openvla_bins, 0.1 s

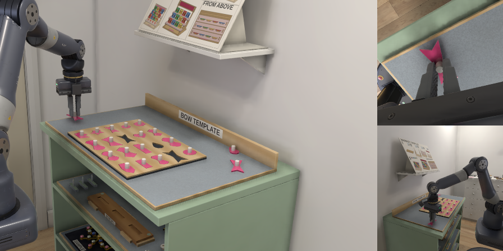R -400 -46 1630, -5 94 34, 89 -12 44, 11. Base. Camera 568, 5 -94 -34

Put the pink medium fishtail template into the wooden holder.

137 126 120 128 128 128 17 128 128 128
